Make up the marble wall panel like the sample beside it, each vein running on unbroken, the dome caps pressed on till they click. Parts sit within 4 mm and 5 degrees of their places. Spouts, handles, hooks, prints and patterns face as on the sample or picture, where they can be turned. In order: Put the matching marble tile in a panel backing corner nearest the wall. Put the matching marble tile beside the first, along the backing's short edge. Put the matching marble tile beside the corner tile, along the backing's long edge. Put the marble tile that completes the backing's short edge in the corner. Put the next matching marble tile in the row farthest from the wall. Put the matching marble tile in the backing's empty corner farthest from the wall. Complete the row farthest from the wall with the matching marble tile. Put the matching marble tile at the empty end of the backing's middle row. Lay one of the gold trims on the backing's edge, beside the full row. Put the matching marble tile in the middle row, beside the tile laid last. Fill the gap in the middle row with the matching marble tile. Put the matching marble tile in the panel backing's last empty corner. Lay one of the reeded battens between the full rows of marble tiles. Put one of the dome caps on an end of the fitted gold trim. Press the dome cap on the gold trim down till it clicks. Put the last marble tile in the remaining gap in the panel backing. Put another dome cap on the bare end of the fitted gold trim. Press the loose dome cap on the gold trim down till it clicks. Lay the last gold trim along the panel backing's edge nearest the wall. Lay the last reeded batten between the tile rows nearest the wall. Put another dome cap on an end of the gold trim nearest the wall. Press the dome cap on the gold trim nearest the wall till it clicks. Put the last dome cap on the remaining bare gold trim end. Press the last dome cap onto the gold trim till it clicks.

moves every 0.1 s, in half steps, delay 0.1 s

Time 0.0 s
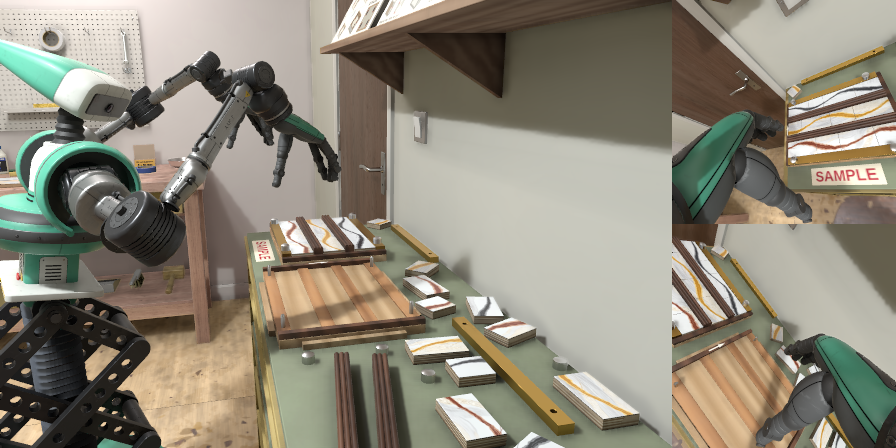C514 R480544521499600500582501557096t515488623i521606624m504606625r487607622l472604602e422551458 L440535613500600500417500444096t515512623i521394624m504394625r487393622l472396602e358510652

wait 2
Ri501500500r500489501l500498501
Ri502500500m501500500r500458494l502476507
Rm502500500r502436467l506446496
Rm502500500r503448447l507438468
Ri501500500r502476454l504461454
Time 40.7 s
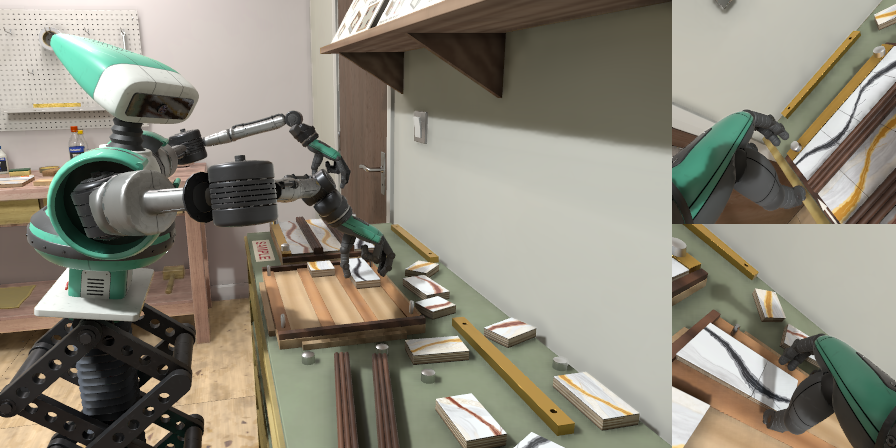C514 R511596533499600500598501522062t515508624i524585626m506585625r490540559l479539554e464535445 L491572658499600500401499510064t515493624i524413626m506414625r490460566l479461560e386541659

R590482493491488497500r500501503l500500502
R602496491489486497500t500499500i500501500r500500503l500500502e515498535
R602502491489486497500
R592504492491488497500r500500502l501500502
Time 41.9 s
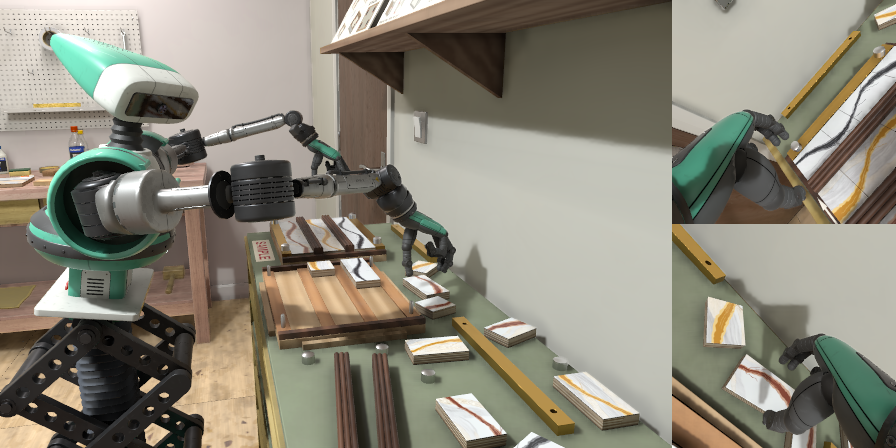C514 R544596530503599489593501536064t515507624i524586626m506586625r490540566l479539560e469537458 L491571658500600500401500510064t515493624i524413626m506414625r490460566l479461560e386541659

R498532501t500502500i500498500m501498500
R498538501t500504500i500499500r500500499
R498536501t501509500i500497500m500496500r500500498l500501498
R500524500t500504500i500497500m500496500r500499500l500501500e501502502
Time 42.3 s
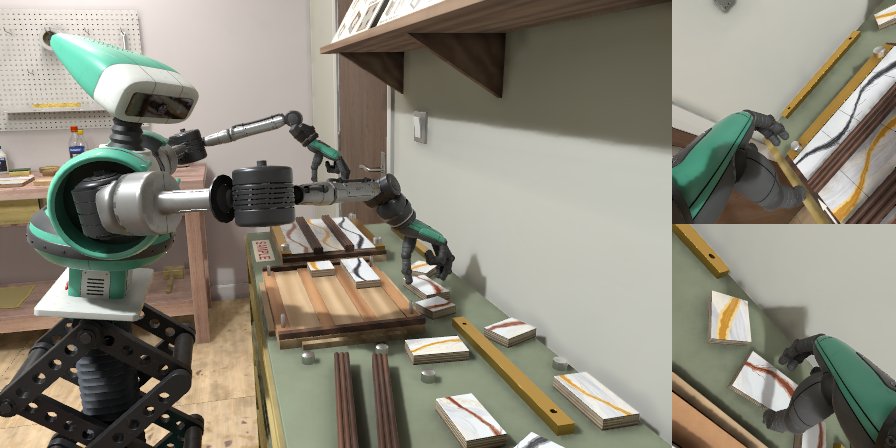C514 R544601530503599489593501536061t515509624i524585626m507585625r490540566l479539560e469539458 L491572658499600500401500510064t515493624i524413626m506414625r490460566l479461560e386541659

R500512500t500504500i500496500m500495500r500500501l500500501
Ri500495500m500496500r500500501l500500501
Rt500503500i500499500m500499500
Rt501512499i500496500m500495499r500500498l500500498
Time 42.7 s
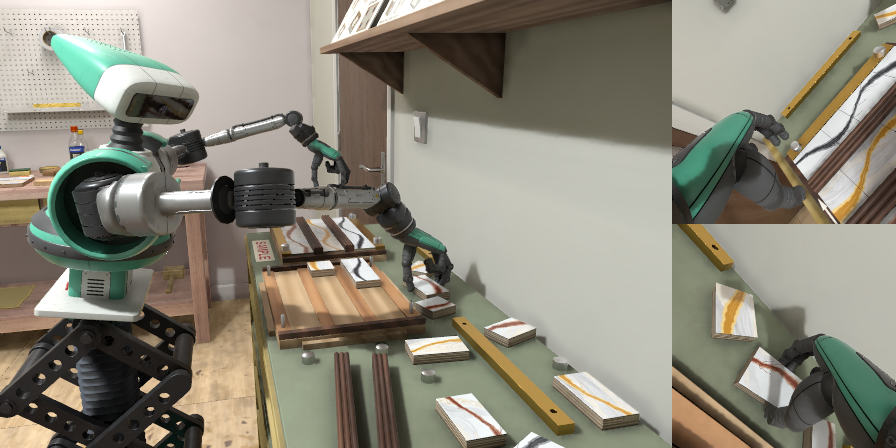C514 R544604530503599489593501536053t515513624i524581626m506581625r490540566l479539560e470540458 L491572658499600500401500510064t515493624i524413626m506414625r490460566l479461560e386541659

R500496500t501521497i499492499m500492498r500500497l501500497
R500478500t501521497i499491499m500490498
R498454501i499489499m499489498r500500497l501501497
R486430502t501516497i500491499m499490498r500500497
R468418504502502499500t501513498i500493499m500492499l500500498
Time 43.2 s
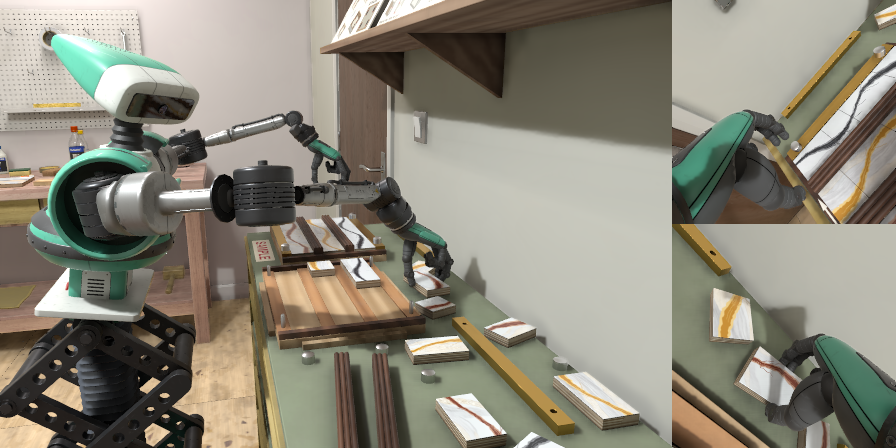C514 R544600530503599489593501535050t515516625i523581626m506580625r490540563l479540557e469538458 L491572658499600500401499510064t515493624i524413626m506414625r490460566l479461560e386541659

R438430509501504497500t501511498i500494499m500493499r500500497l500500498e485464473
R412454513501506497500t500510499i500496500m500495499l500500498e482466468
R393480514501506497500t500509499r500501497l500501498e482474468
R386492517501506497500t500508499i499497500m500496499l500501498
